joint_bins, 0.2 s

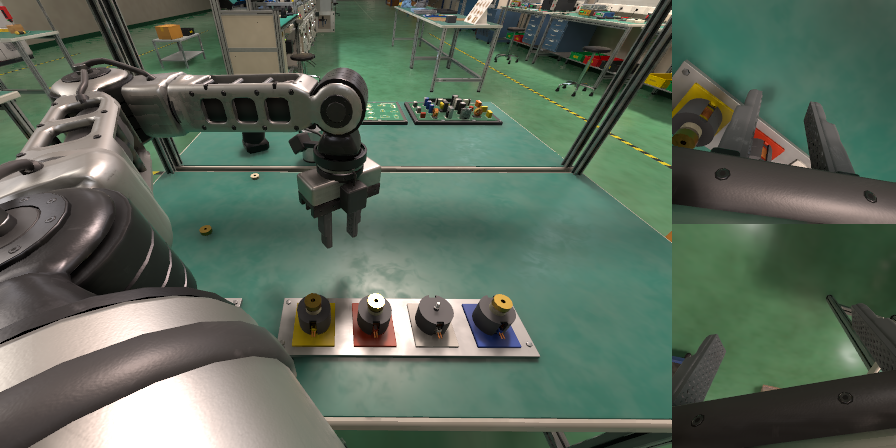R joints 40 108 -5 114 -60 115 -145, 250 -420 282, 0 1 -100, 20 98 1, 110. L joints 97 81 -92 131 94 -93 -50, 318 306 92, 0 -1 -100, 99 -17 0, 38. Torso joints 322. Base. Head 49 41. Camera 96 63 403, 50 56 -66, 75 -66 0

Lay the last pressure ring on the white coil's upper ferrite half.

128 128 128 128 128 128 128 255 123 156 131 112 124 126 119 88 128 128 128 128 128 128
